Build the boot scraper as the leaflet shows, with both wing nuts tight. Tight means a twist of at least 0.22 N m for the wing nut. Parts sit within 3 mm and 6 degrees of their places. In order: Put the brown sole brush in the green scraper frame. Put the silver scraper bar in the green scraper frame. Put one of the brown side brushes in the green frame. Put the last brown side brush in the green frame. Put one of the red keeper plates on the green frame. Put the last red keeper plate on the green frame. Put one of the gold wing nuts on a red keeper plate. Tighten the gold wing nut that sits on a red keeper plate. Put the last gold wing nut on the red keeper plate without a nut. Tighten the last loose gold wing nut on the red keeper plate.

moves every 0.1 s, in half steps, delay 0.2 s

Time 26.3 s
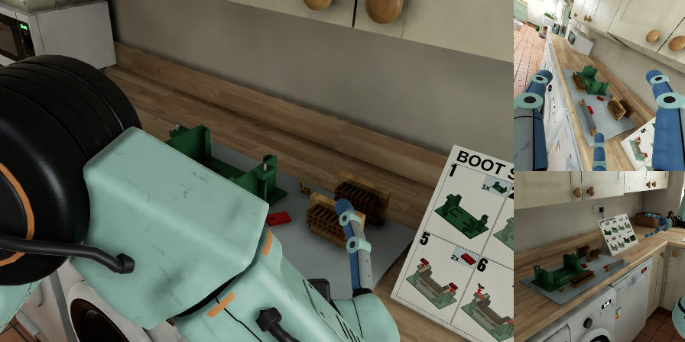C533 R516597342468507594595505532142t500418647i571541647m429541647e471538301

hold
B504502502
B514509507
B526517514
B537525519
B546530523
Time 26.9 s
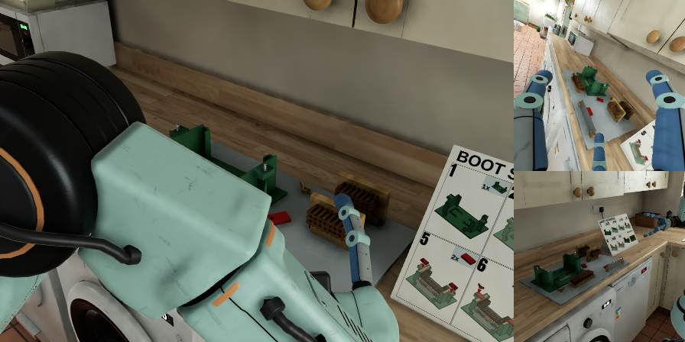C533 R517597350466507594594505533142t500418647i571541647m429541647e472538308

B549532525
B547531524
B541527521
B531520516
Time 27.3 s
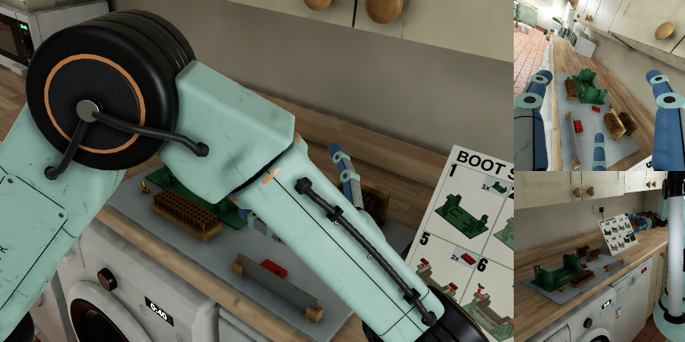C533 R519598377460507592592505539142t500418647i571541647m429541647e476538328

B518512510
B507505504
hold
hold
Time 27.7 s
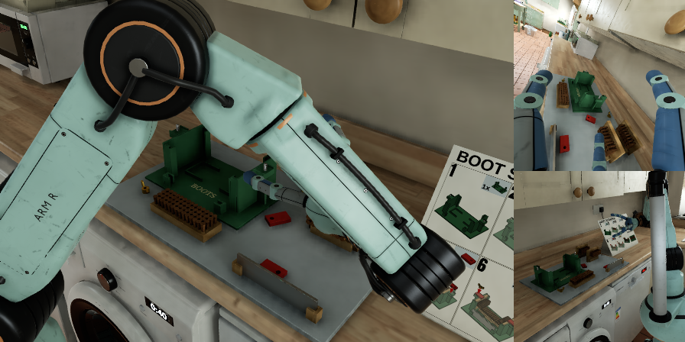C533 R519598396456507590590505543142t500418647i571541647m429541647e479538348

hold
hold
hold
hold
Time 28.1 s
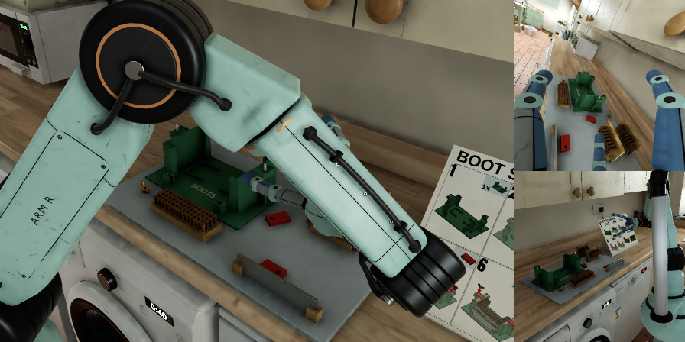C533 R519597395457507590590505543142t500418647i571541647m429541647e479538348

R488512510492496500500t500502500i498499500m502499500
R476526524484494500500t500512500i490494500m510494500
R460540538472490498500i490494500m510494500
R446552546464488496500t500510499i491495499m509495499
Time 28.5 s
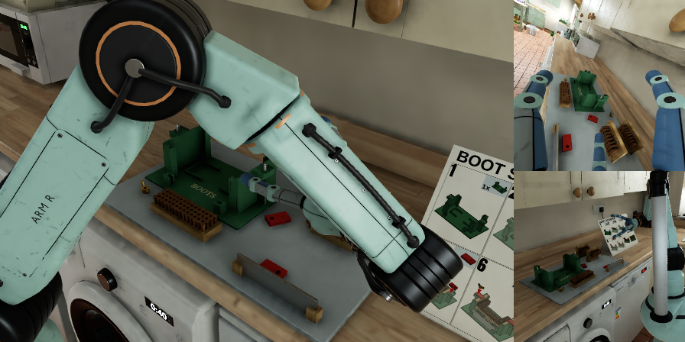C533 R517600397455512588589508545138t500423647i567538647m433538647e478537349

R440556546460488492500t500506499i491495499m509495499
R440556540458488488500t500505500i490495500m510495500
R444554532458490484500t500505500i489494500m511494500
R446552528458490480500t500507500i495497500m505497500
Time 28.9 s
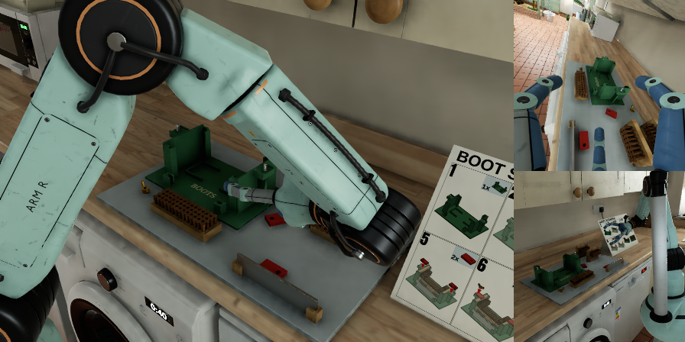C533 R504613407448538577585517549111t500434646i554531646m446531646e469533355

R448550526460490478500t500508500i496497500m504497500
R452546524462492474500t500509500i498498500m503498500
R456544520464492470500t500500501i494497500m506497500
R460540518466492468500t500507500i483491498m516491498
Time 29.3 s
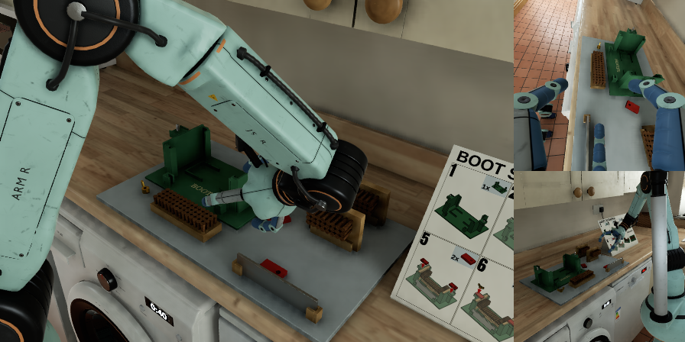C533 R493625412452566558585518550094t500444646i547527647m453527647e457528359

R464538520470492466500t500502500i500501500m499500500
R468536522472492464500i505503500m495503500
R470534526472492460500i508504501
R472532532476492458500m497502500
